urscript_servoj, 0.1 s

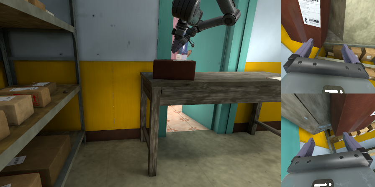R joints -41 17 51 107 -71 -11 30, 229 -472 835, 59 28 -76, -25 96 15, 94. L joints 22 6 -99 108 53 -92 53, 221 -124 853, 30 -19 -94, -6 97 -22, 94. Torso joints 633. Base. Camera 154 976 827, 25 -93 -26, -97 -26 2
servoj([-0.7232, 0.2896, 0.8856, 1.8705, -1.2466, -0.1916, 0.5157]) # right
rq_move(0) # right
servoj([0.3783, 0.1033, -1.7227, 1.8874, 0.9213, -1.5990, 0.9337]) # left
rq_move(0) # left
set_torso([0.633])
set_base([0.000, 0.000, 0.0000])

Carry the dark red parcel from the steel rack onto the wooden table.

halt
